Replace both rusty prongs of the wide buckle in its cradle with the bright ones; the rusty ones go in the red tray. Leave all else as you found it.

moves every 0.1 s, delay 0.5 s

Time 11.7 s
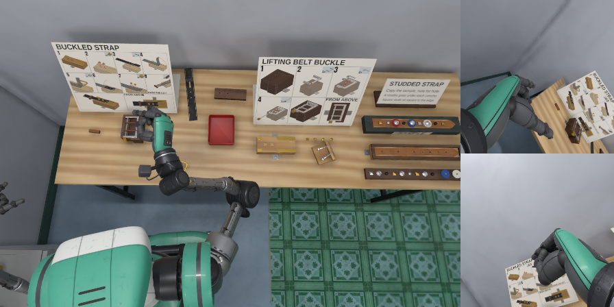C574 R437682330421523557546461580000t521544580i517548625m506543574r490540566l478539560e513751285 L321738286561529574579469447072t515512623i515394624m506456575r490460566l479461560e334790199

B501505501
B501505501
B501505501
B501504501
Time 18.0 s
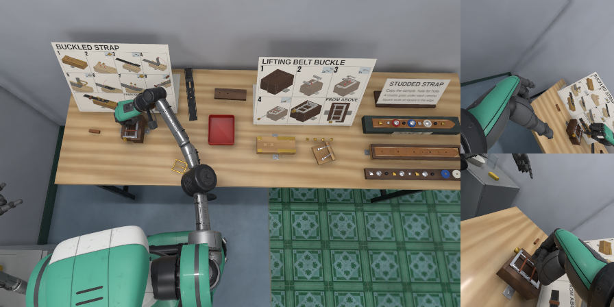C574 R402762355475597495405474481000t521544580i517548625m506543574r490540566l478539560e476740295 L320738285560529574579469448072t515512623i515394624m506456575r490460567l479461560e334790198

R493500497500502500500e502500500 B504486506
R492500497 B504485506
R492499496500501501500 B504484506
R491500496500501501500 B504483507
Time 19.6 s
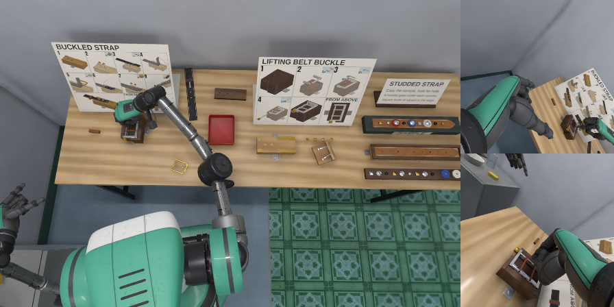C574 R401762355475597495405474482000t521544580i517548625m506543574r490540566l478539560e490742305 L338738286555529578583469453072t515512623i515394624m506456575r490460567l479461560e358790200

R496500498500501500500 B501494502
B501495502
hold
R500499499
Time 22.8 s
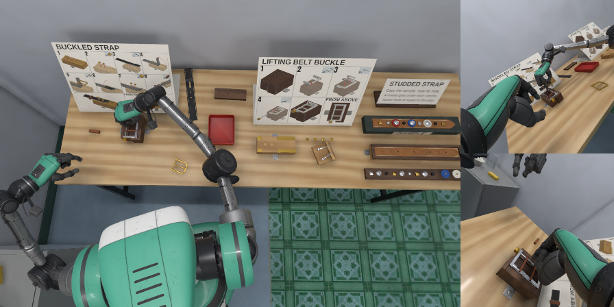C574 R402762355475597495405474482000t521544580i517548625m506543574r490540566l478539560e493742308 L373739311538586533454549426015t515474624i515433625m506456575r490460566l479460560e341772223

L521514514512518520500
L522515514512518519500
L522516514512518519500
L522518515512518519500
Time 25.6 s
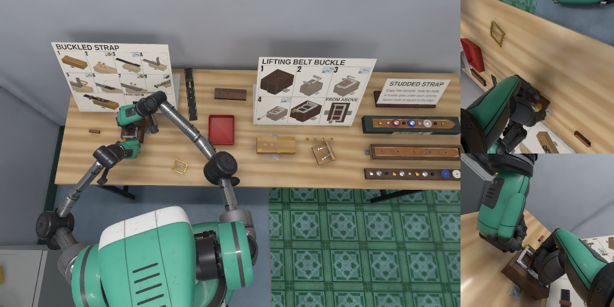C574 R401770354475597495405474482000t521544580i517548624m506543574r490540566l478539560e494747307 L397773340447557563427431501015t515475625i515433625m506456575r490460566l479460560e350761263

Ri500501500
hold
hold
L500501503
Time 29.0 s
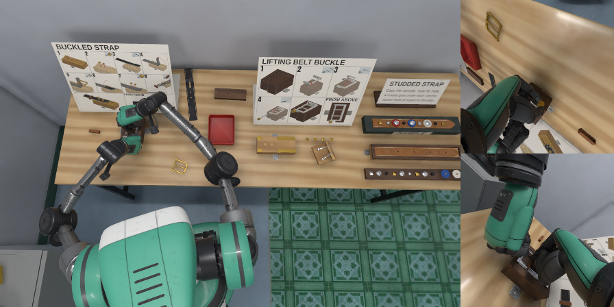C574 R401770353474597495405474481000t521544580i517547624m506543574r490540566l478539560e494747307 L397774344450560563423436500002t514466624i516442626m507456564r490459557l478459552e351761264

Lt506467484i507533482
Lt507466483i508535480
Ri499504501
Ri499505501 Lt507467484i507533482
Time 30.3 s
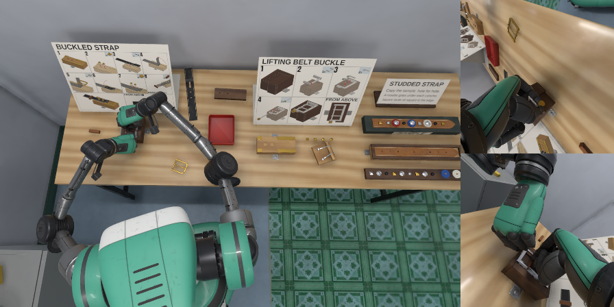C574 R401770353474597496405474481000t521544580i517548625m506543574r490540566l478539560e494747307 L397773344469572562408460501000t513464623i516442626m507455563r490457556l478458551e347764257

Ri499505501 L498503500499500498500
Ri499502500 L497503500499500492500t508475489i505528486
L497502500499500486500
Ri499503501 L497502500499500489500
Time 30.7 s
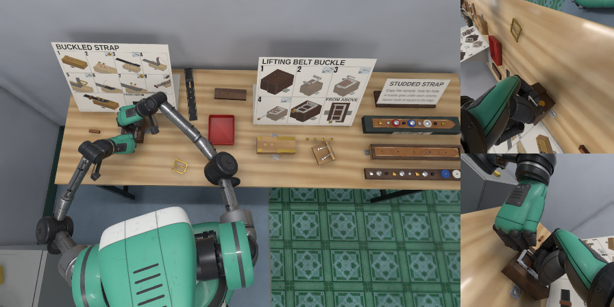C574 R401770353474597496405474481000t521544580i517549625m506543574r490540566l478539560e494747307 L397773344470572563408461501001t514464623i516442626m507455563r490457556l478458551e347764257

Lt508473488i506528486
Ri499503501 Lt508471486i506530484
Ri500501500 Lt509470485i507531483
Ri500500499
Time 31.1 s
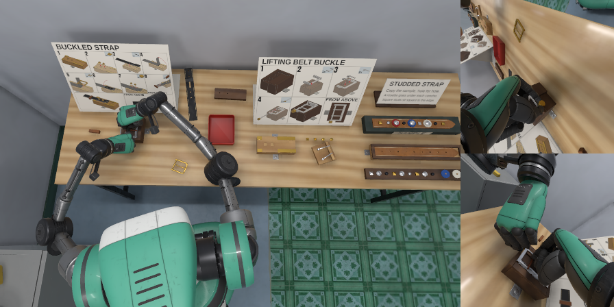C574 R401770353474597495405474481000t521544580i517549625m506543574r490540566l478539560e494747307 L397773344477575563405470501000t514464623i516443625m507455563r490457556l478458551e346765255

Ri500501500 Lt508471486
Ri500501500 L498505500499500498500
Ri500498500 L497505500499500492500t508472487i506529484
L496506500499500487500t508473487i506528485
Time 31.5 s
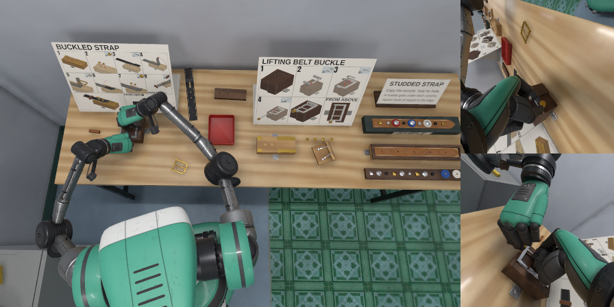C574 R401770353474597495405474481000t521544580i517551625m506543574r490540566l478539560e494747307 L397772344480576562403474501000t514463623i516444625m507455563r490457556l478458551e346765254

L496506500499500489500t508476489i505525487
Lt503484493i503518491
Ri500496499 Lt504483493i504519491m500500501r500500501
Lt504482492i504520490l501501501
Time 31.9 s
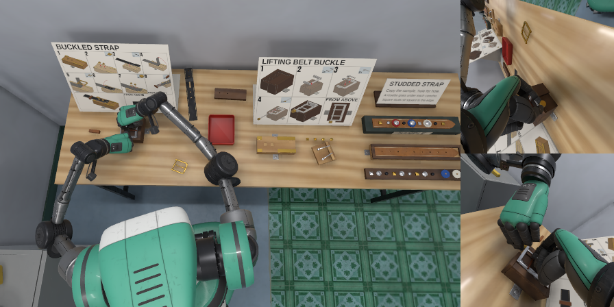C574 R401770353474596496405474481000t521544580i517552625m506543574r490540566l478539560e494747307 L397772344484576563402478501000t514462623i516445625m507455563r490457556l478458551e346766253

Ri501496499 Lt503485494i503517492
Lt504484493i504518491
Ri500497499 Lm500500501
Ri500497499 Lt503491496i502511495m500500502r500500502l500500502
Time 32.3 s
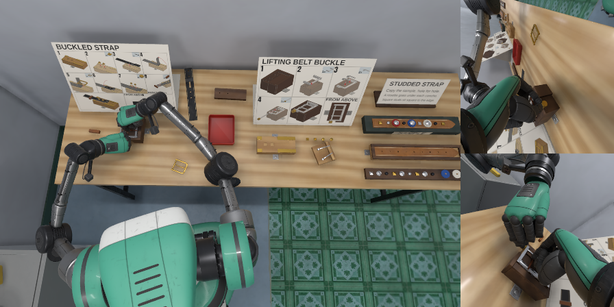C574 R401770353474596496405474481000t521544580i517550625m506543574r490540566l478539560e494747307 L397771344492577563401488501000t514459622i517448624m507455563r490457556l478458551e345767250

Lt502505501i500496500m500500504r501503504l501502503
Lt501514503i498486502m500501508r500501504l500501504
Lt502516503i498485502m500501505r500501503
Ri500497499 Lt504516502i499487501m500500502r500500502l500500502
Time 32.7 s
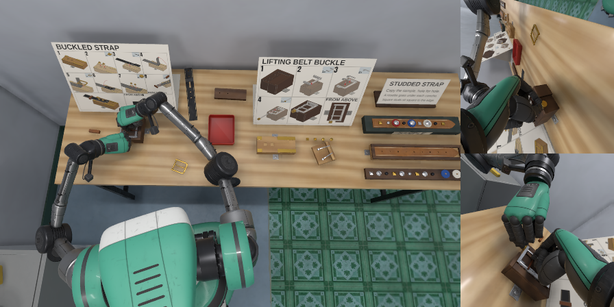C574 R401770353474596496405474481000t521544580i517549625m506543574r490540566l478539560e494747307 L397771344492577563401488501000t514459622i517448624m507455564r490457557l478459552e345767250

Lt501506501m499500502r500500502l500500502
Lt500501500i499492501r500500502
Ri500499500 L502500501500500502500t500498500m500500502r500500502l500500502
L504500499500500514500t500498500i499492502m500500502r500500502
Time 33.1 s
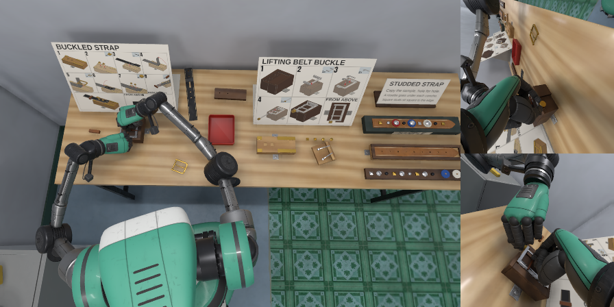C574 R401770353474596495405474481000t521544580i517547624m506543574r490540566l478539560e494747307 L396773344491578562401488501008t514470624i515437625m507456571r490459561l478460556e345768250

L507500498500500526500i499492501r500500502
Ri500501500 L509500498500500533500i499492501
L509501499501500534500i498492501l501501501
L508502501501500535500
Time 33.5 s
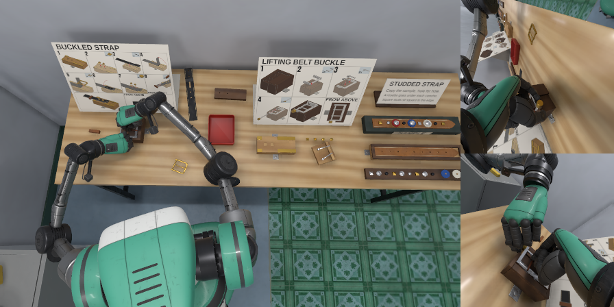C574 R400770353474597496405474481000t521544580i517546624m506543574r490540566l478539560e494747307 L395773343489578562401485501015t515475624i516434625m506456573r490459564l478460558e345767250

Ri500500499 L507503502501500532500
L505501502501500521500
L503501501500500509500
L501500501
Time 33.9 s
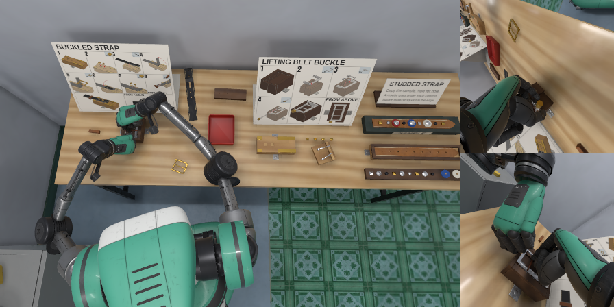C574 R401770353474597495405474481000t521544580i518546624m506543574r490540566l478539560e494747307 L396774343460567562414448501015t515474625i515433625m506456574r490459566l478460559e348762260

hold
Li499497501
Li499498500
Ri500501500
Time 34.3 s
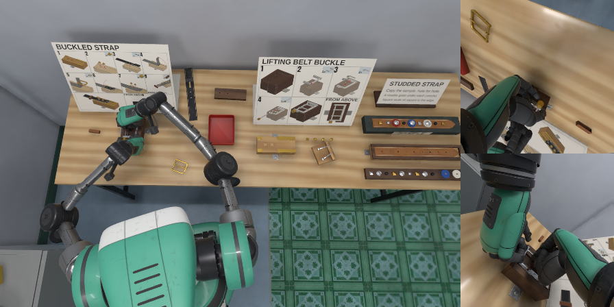C574 R401770353474597495405474481000t521544580i518546624m506543574r490540566l478539560e494747307 L397774343441551562434424500016t515474625i515430626m506456574r490459566l479461560e353759267

Li499499500
Li499499500
Ri499502500 L502500502
L503501503i499500500
Ri499503500
Ri499503501
Ri499504501
Ri499506501
Ri499506501
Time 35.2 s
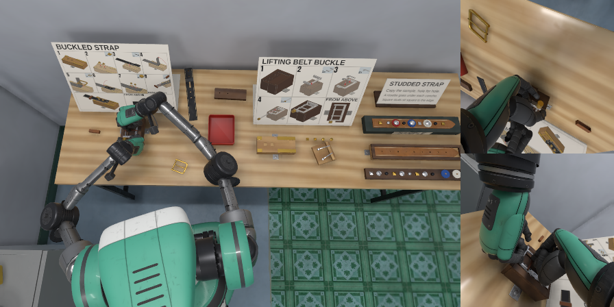C574 R401770353474597496405474481000t521544580i518546624m506543574r490540566l478539560e494747307 L397774343441552562435424501015t515474625i515431626m506456574r490459566l479461560e353759268

Ri499507502 Li498498500
Ri498508502 Lt500496500i499502500
L501499503t500494500i500505500
Lt500494500i500505500
Lt499495500i500505500
Lt499495500i500505500
Ri499507501 L500499501t500499500i500505500
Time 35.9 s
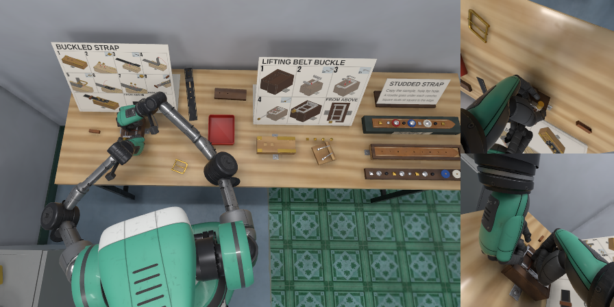C574 R401770353474597495405474481000t521544580i517549625m506543574r490540566l478539560e494747307 L397774343441552562435424501012t515472625i515434626m506456574r490459566l479461560e353759268

Lt501494498i501505498
Lt502480492i503518492m500500497r500500498l500499498
Lt504468485i506529485r500500497l501500497
L500500501500500498500t502476490i504523490m500500497r500500497l501500497
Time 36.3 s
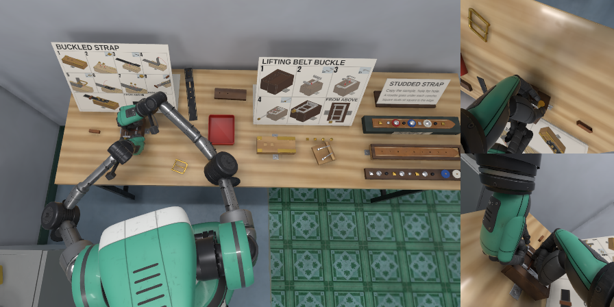C574 R401770353474597495405474481000t521544580i517549625m506543574r490540566l478539560e494747307 L398774344441552562435424501005t515468625i516439626m506456574r490459566l479461560e353759268

Ri498507501 L499499501500500491500t502481493i504518493m500500497r500500497l501500497
L498499501500500485500t502482493i503518493m500500497r500500497
Ri498507501 L498499500500500488500t501483494i502517493m500500497r500500497l500500498
Ri498508501 L498500500t502480492i502521491m500500497r500500497l500500498
Lt504476490i505524489m500500497l500500498
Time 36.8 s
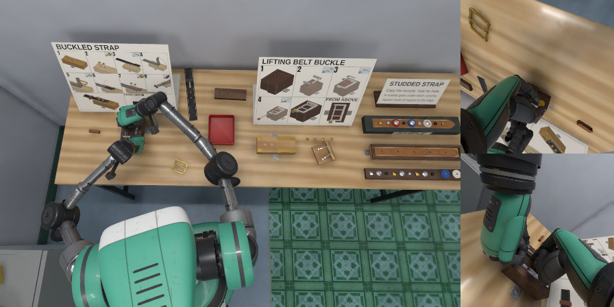C574 R401770353474597495405474481000t521544580i517549625m506543574r490540566l478539560e494747307 L398774344441552562434425501001t515465624i516441625m506456572r490459564l479461557e353759268

Lt503483494i503517493m500500497r500499497l500499498
Lt504480492i504521491m500500497l500499498
Lt504476490i505524489m500500497
L500501501500500498500t504478491i504522490r499499498l500499499
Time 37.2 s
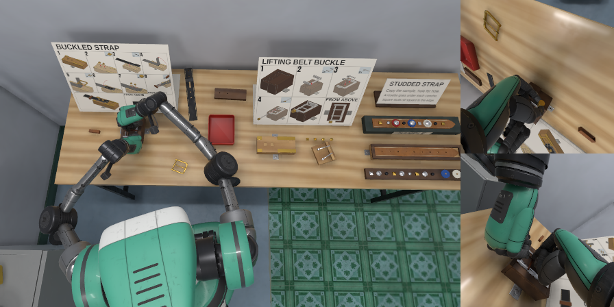C574 R401770353474597495405474481000t521544580i517549625m506543574r490540566l478539560e494747307 L397773344450560562424435501001t514465624i516441625m506456568r490460560l479461554e351761264

L499500501500500491500t503482493i503519492m500499498l500499499
Ri499507501 L498499501500500484500t504478491i504522490r499499499
L497500501499500487500t504474489i505525488r500498500
Lt505471487i505528486
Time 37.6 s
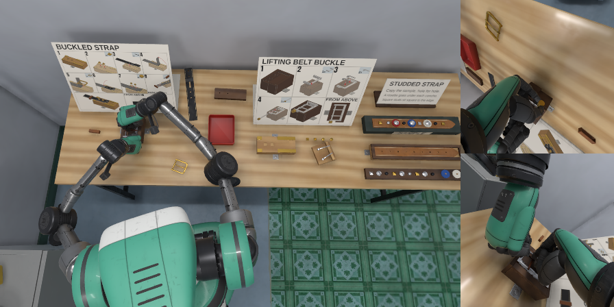C574 R401770353474597495405474481000t521544580i517550625m506543574r490540566l478539560e494747307 L397773344450560562424435501001t515464624i516441625m506456564r490459557l479460552e351761264

Lt505468484i504532482r500499500
L499502501500500500500t506465481i507534480m500500501
Ri499506501
hold
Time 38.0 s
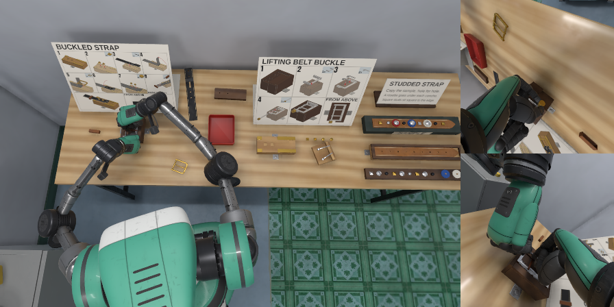C574 R401770353474597495405474481000t521544580i517550625m506543574r490540566l478539560e494747307 L397773344459566563415447500001t515464624i518442625m506455562r490458556l478459551e349762261

L499503501500500499500
L497504501499500493500t509470485i507532482
L493506501498500487500t508478489i505526485
L492504500499500489500t508483493i504521489l500500501
Lt506505504i500498501m500502511r500503510l501502509
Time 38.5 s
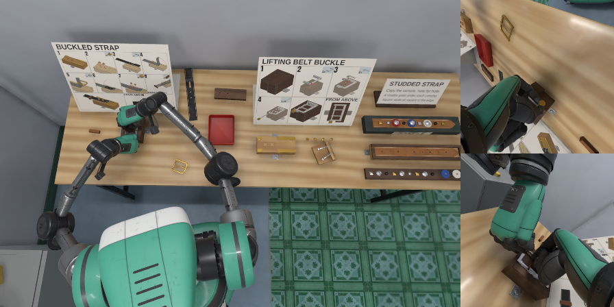C574 R401770353474597495405474481000t521544580i517550625m506543574r490540566l478539560e494747307 L397773344460567562414449501000t514463623i516442624m506455563r490457556l478459551e349762261

Ri499505501 L494504501499499499500m500502510r500503509l501502507
Lt507502502i500503499l501501506
Lt507491497i502516493m500499500r500500499l500500499
Lt509482491i504526486m500500497r500500497
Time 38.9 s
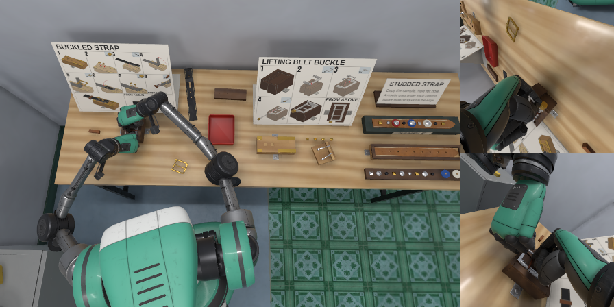C574 R401770353474597495405474481000t521544580i517551625m506543574r490540566l478539560e494747307 L398773344470572563408460502000t510451619i517448623m506455563r490457556l478459551e347763258

Ri499505501 Lt509484492i505524487m500500498r500500498
Ri499505501 Lt508494497i503516492l501500500
Lt507511503i500499499m500500502r500500502l501500502
Lt506524506i499488502l500500502
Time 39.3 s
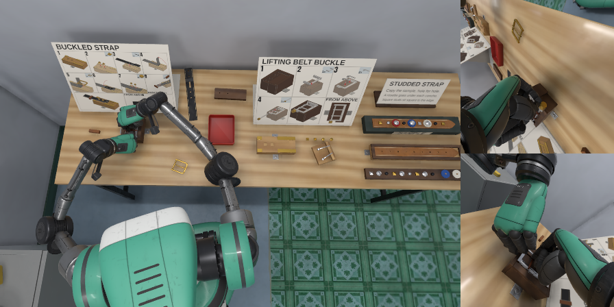C574 R401770353474597495405474481000t521544580i517551625m506543574r490540566l478539560e494747307 L398773344471572563408462501000t509450619i517445624m506457572r490460564l479461558e347764257

Lt505524506i498487502m500500502r500500502
Lt507528507i498487502m500500502r500500502l500500502
Ri499504501 Lt508531507i497486502
Lt510535508i497484503
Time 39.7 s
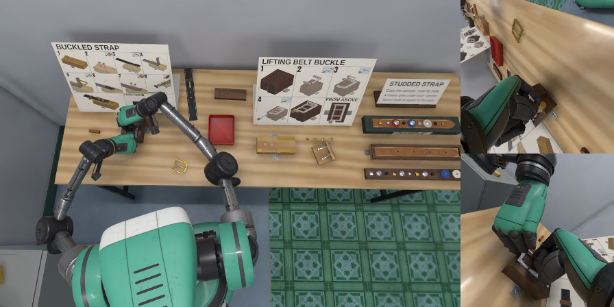C574 R401770353474597495405474481000t521544580i517550625m506543574r490540566l478539560e494747307 L398773344471572563408462501000t509450618i517445623m506456571r490460563l479461557e347764257

Lt512538507i496482503
Ri499503500 Lt514542507i496480503
Lt516546507i495477504
Lt518548507i495475504
L494503502t521550506i495473503
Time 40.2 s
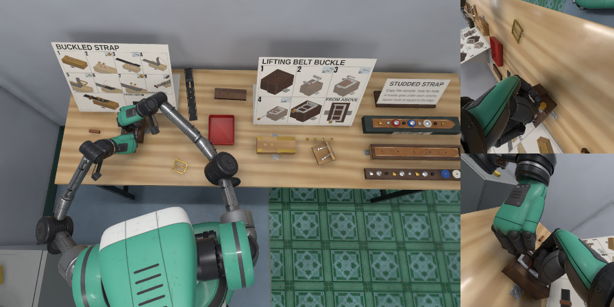C574 R401770353474597495405474481000t521544580i517551625m506543574r490540566l478539560e494747307 L398773344471572563408461502000t509454617i517443623m506456574r490460566l479461560e347764257

Lt522551506i494470503
Lt523551505i494468502
Lt524551505i493465502
Li492463502
Li492461502
L494504502500499502500t524552505i491459501
L497504500500499512500t524552505i491458500
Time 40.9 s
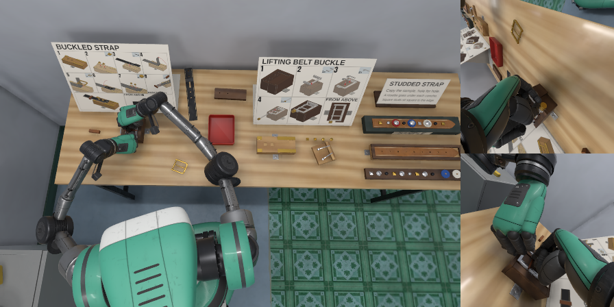C574 R401770353474597495405474481000t521544580i517550625m506543574r490540566l478539560e494747307 L398773344471572563408461502000t509455617i517444623m506456574r490460566l479461560e347764257

Ri499505501 L505504500500500522500t505508500
L512503501500500530500t489478501
L513503502500500530500t487474501i495478498
L510502503500500519500t490482499i495480498
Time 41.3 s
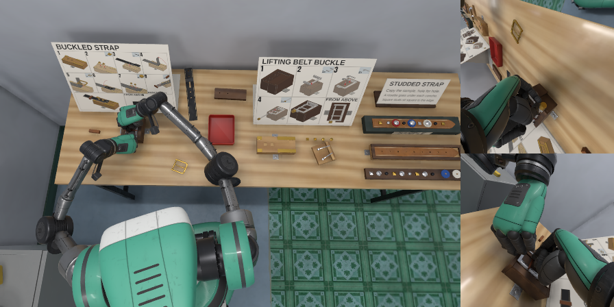C574 R401770353474597496405474481000t521544580i517549625m506543574r490540566l478539560e494747307 L396773343468571563409459501023t520484625i515435625m506456574r490460566l479461560e347763257

Ri499504501 L507502503500500507500i495482499
Li495484499
Ri499503500 Li496486499
Ri500502500 Li496487499
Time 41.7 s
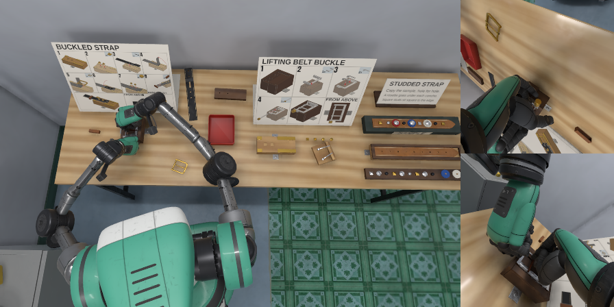C574 R400770353475597496405474481000t521544580i517551625m506543574r490540566l478539560e494747307 L396773343445555562430429501028t520483625i514424626m506456574r490460566l479461560e351759265

Ri500501500 Li496489499
Li496490500
Ri500501500 Li496491500
L505501504i497492500
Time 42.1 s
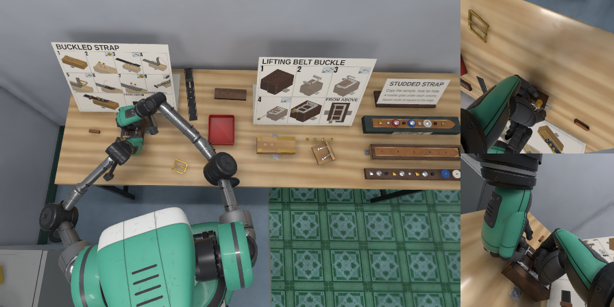C574 R400770353475597496405474481000t521544580i517552626m506543574r490540566l478539560e494747307 L396773343441552562435424501019t515475624i514424626m506456574r490460566l479461560e353759268

L506502505i497493500
Ri499501500 L508503506i497494500
Li496494500
Ri499502500 Li496493500
hold
Li496492500
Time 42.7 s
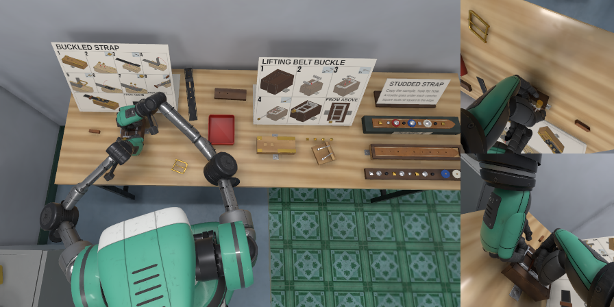C574 R401770353475597496405474481000t521544580i517550625m506543574r490540566l478539560e494747307 L397774343441552562435424502017t515474624i515427626m506456574r490460566l479461560e353759268

Ri499503500
Ri499503500 Li495492499
Lt500498500i497499500
L503499505t500495500i499503500
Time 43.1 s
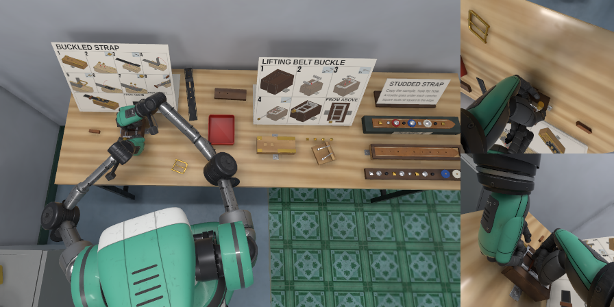C574 R400770353475597496405474481000t521544580i517550625m506543574r490540566l478539560e494747307 L398774343441552562435424502015t515474624i516432626m506456574r490460566l479461560e354759268

Ri499503500 L503498506
Ri499503500 Lt500496500i500504500
Lt500501500i499503500
Ri499503500 Lt500501500i499503500
Ri499503500 Li499503500
Ri499503500 Li499503501
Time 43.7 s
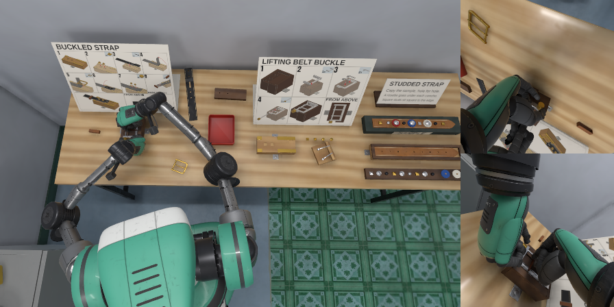C574 R401770353475597496405474481000t521544580i517550625m506543574r490540566l478539560e494747307 L398775344441552562435424502009t515471624i516436625m506456574r490460566l479461560e354759268

Lt500494499i499503499l500500499
Lt501488497i501508497m500500499r500500499
Lt500492498i500503498
Lt500500499i499495500m499500500r500500501
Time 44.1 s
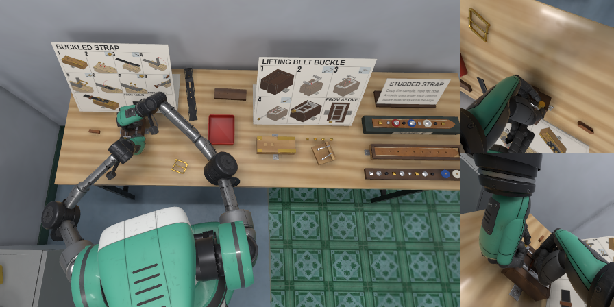C574 R401770353475597496405474481000t521544580i517550625m506543574r490540566l478539560e494747307 L398774344441552562435424502008t515471625i517441625m506456574r490460566l479461560e354759269

Lt500505500i499490500m500500501r500500501l500500501
Lt500506501i498489501m500500501
L501500502t500505501i498488502
Lt500502500i497487502
Li497486502
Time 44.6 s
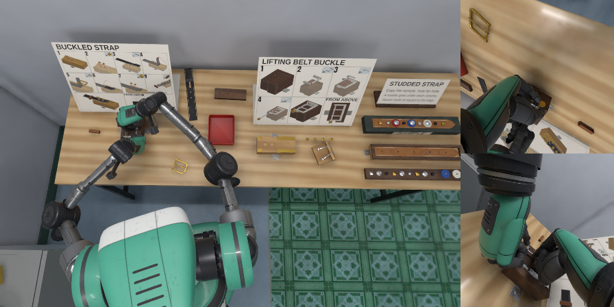C574 R401770353475597496405474481000t521544580i517550625m506543574r490540566l478539560e494747307 L398774344441552562434424501004t515469624i517442625m506456573r490460565l478461559e354759269

Li497485502
Li497485502
Li496484501
Li496484501
